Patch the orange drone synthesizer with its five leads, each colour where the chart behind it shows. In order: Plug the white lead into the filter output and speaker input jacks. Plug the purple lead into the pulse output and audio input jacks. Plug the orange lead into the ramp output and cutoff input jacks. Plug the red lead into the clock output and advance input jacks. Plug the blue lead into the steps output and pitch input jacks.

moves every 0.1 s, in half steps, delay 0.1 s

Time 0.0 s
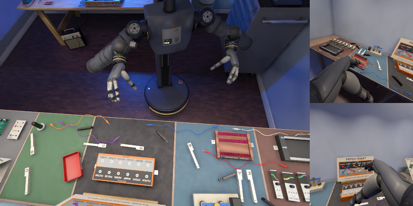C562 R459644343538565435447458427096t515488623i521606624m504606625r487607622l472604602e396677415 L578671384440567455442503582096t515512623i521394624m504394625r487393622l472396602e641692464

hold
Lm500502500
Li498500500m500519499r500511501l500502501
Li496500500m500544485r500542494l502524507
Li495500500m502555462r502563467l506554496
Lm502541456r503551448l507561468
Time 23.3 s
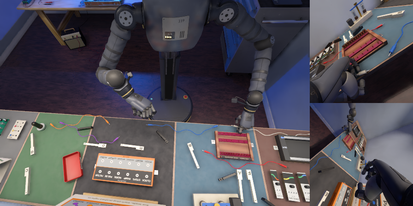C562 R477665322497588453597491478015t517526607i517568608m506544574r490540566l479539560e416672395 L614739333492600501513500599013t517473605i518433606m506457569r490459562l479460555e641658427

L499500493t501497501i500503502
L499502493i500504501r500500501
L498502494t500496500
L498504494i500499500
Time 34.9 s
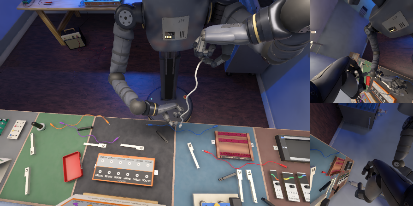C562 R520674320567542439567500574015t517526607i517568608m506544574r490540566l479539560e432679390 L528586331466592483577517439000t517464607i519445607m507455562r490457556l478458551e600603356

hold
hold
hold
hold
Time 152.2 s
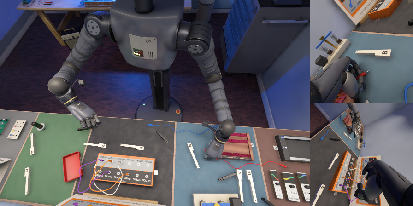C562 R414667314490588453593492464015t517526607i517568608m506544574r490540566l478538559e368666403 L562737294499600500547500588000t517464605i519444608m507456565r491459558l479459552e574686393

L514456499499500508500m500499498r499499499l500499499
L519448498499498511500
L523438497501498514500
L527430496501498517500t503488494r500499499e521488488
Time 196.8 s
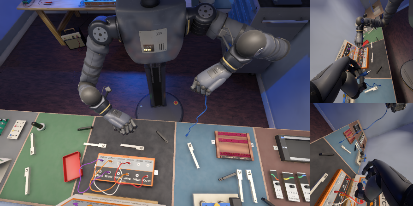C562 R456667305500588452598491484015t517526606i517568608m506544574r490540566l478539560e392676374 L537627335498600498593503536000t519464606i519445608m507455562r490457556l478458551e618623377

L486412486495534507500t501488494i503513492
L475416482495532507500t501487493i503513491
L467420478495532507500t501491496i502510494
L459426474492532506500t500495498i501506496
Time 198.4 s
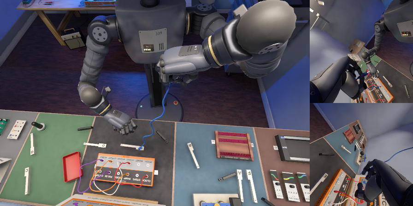C562 R456667305500588452598491484015t517526606i517568608m506544574r490540566l478539560e392676374 L504585314478597490593517467000t519465606i519445608m507455562r490457556l478458551e576601340

L495498497
hold
hold
hold
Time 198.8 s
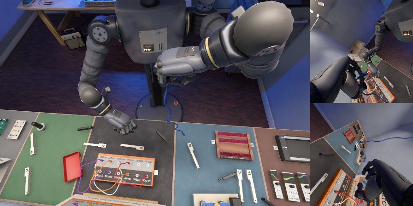C562 R456667305500588452598491484015t517526606i517568608m506544574r490540566l478539560e392676374 L503585313478597489592517466000t519465606i519445608m507455562r490457556l478458551e575600340

R503500500
R514502501494494499500
R525504503486488499500
R537506504479484496500
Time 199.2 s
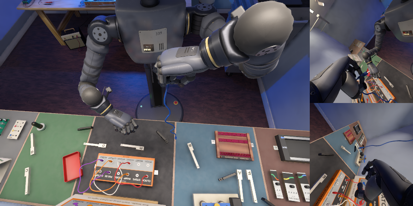C562 R458667305502586450599491487015t517526606i517568608m506544574r490540566l478539560e393676375 L503585313478597489593517466000t519465606i519445608m507455562r490457556l478458551e575600340

R541506506475480497500
R541506506472478497500
R538506505473478496500
R535506502473478496500
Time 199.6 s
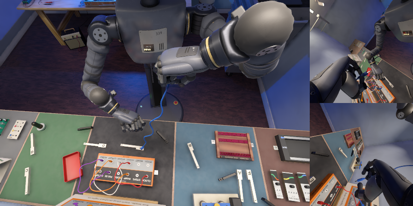C562 R467668306512575435599488504015t517526606i517568608m506544574r490540566l478539560e394679379 L503585313478597489593517466000t519465606i519445608m507455562r490457556l478458551e575600340

R532508502473478496500e506514523
R534508504473478496500
R534506504473478496500
R532506502473478496500
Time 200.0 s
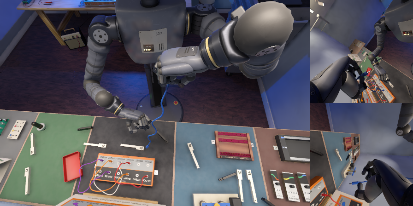C562 R475669306525561425597488523015t517526606i517568608m506544574r490540566l478539560e395681383 L503585313478597490593517466000t519465606i519445608m507455562r490457556l478458551e575600340

R532508502473478496500
R532508502473478496500
R535508502473478496500 Lt499495498
R537508501473478496500 L500500500
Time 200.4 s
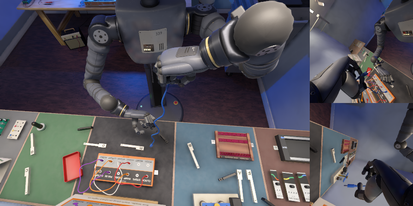C562 R483670306540544420591491540015t517526606i517568608m506544574r490540566l478539560e395682386 L503585313478597489593517466000t519465606i519445608m507455562r490457556l478458551e575600340

R539508497473478496500
R537508495476480496500
R535508492480484498500
R526506491486490499500
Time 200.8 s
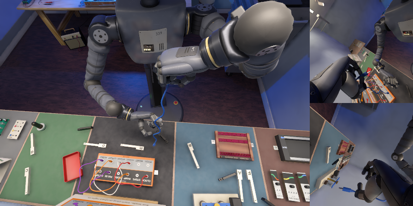C562 R491671305553528420584497555015t517526606i517568608m506544574r490540566l478539560e396682384 L503585313478597489593517466000t518465606i519445608m507455562r490457556l478458551e575600340

R518504490492494499500
R511502494
R505502496
R503502497
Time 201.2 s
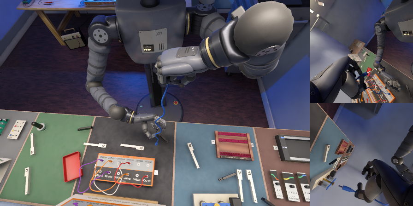C562 R495672303556524421582500558015t517526606i517568608m506544574r490540566l478539560e399682382 L503585313478597489593517466000t518465606i519445608m507455562r490457556l478458551e575600340

hold
R500500500
hold
hold
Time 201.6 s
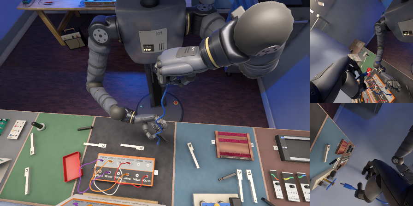C562 R495672303556524421582500558015t517526606i517568608m506544574r490540566l478539560e399683381 L503585313478597489593517466000t518465606i519445608m507455562r490457556l478458551e575600340

hold
hold
hold
hold
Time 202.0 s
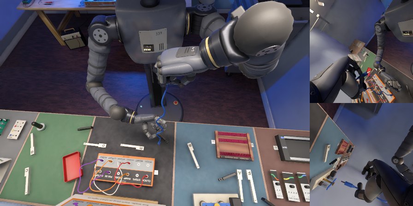C562 R495672303556524421582500558015t517526606i517568608m506544574r490540566l478539560e399683381 L503585313478597489593517466000t518465606i519445608m507455562r490457556l478458551e575600340

hold
hold
hold
hold
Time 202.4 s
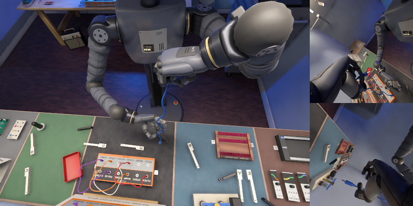C562 R495672303556524421582500558015t517526606i517568608m506544574r490540566l478539560e399683381 L503585313478597489593517466000t518465606i519445608m507455562r490457556l478458551e575600340

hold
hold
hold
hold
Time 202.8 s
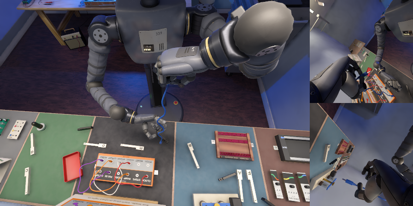C562 R495672303556524421582500558015t517526606i517568608m506544574r490540566l478539560e399683381 L503585313478597489593517466000t518465606i519445608m507455562r490457556l478458551e575600340

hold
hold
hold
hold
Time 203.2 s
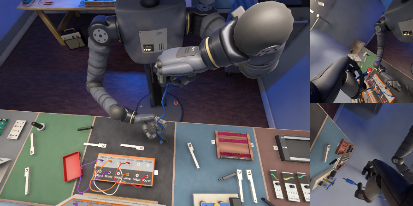C562 R495672303556524421582500558015t517526606i517568608m506544574r490540566l478539560e399683381 L503585313478597489593517466000t518465606i519445608m507455562r490457556l478458551e575600340

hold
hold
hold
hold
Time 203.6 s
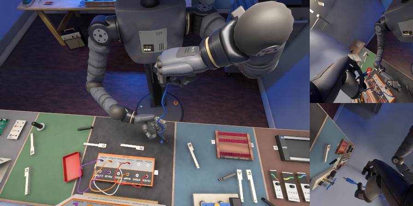C562 R495672303556524421582500558015t517526606i517568608m506544574r490540566l478539560e399683381 L503585313478597489593517466000t518465606i519445608m507455562r490457556l478458551e575600340

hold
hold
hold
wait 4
Li501507495
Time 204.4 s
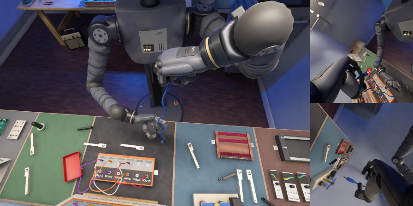C562 R495672303556524421582500558015t517526606i517568608m506544574r490540566l478539560e399683381 L503585313478597489593517466000t518465606i519445608m507455562r490457556l478458551e575600340

R502500499
R506508485506500508500
R512518467512500518500
R514522463511500517500
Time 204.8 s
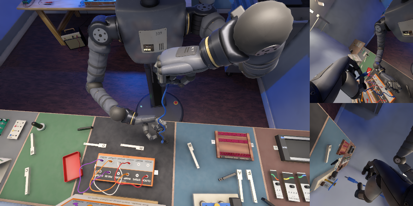C562 R496673301555529422582502558015t517526606i517568608m506544574r490540566l478539560e400682379 L503585313478597489593517466000t518465606i519445608m507455562r490457556l478458551e575600340

R514522470t500502500i500497500e524500475
R512516483t500505500i500495500
R507506492i500495500
R503502497i500496500
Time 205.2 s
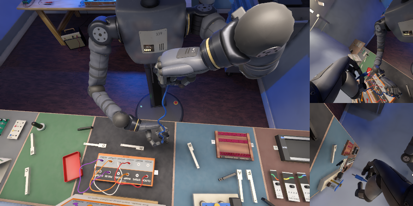C562 R499678295553535423581504558011t517529606i517565608m506544574r490540566l478539560e404681373 L503585313478597490593517466000t518465606i519445608m507455562r490457556l478458551e575600340

Ri500498500
Rt500501500
Rt500499499i500497498
Rt501500500i500498500
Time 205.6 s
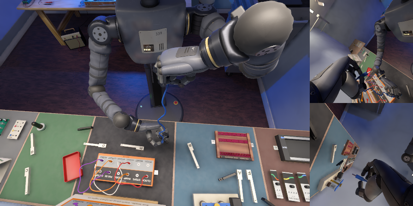C562 R499678295553534423581504558007t517531606i518563608m506544574r490540566l478539560e405681372 L503585313478597489593517466000t518465606i519445608m507455562r490457556l478458551e575600340

Rt500504500i500495500
Ri500496500
Rt500504500i501495500
Rt500503500i501495500
Rt500500499i500498499
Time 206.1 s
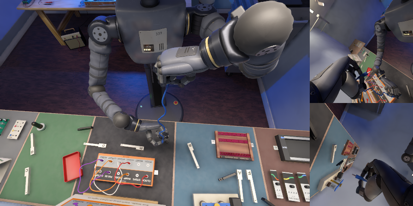C562 R499678295553534423581504558002t517534607i518558608m506544574r490540566l478539560e405681372 L503585313478597489593517466000t518465606i519445608m507455562r490457556l478458551e575600340

Rt501503497i501496496m500500498r500500497l501500498
Rt501506496i501494495m500500497
Rm500500497r500500497l501500497
Rt501507497i501494498m500500497r500500497
